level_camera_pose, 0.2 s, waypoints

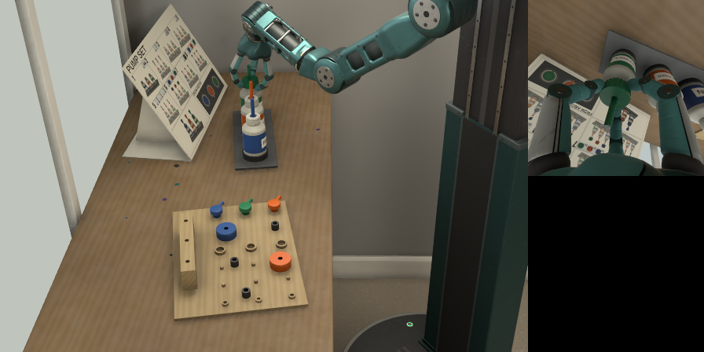R -83 966 1885, -18 98 9, -14 7 -99, 39, tips 0 -28 151, 24 14 151, -24 14 152. Base. Camera 1094, -3 56 83, 100 5 0
R479742721482598509486507401039t500500500i500500500m500500500 B500500500

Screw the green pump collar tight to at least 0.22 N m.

R479741721488598516444507418026t500501500i499500500m501500500
